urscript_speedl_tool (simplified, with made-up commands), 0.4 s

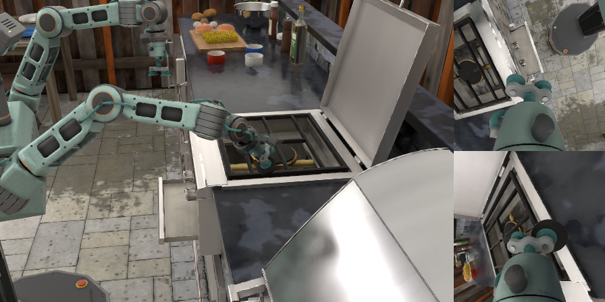R 124 665 1173, 58 69 43, -10 58 -81, 0. L -212 518 1436, 5 98 -20, -88 13 45, 40. Camera 1682, 0 48 88, 100 0 0

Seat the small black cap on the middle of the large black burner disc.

right: speedl(in_tool([-0.070, -0.192, 0.121, 0.36, 0.13, -0.07]), a=5)
right: rq_move(255)
left: speedl(in_tool([0.000, 0.000, 0.000, 0.00, 0.00, 0.00]), a=5)
left: rq_move(0)
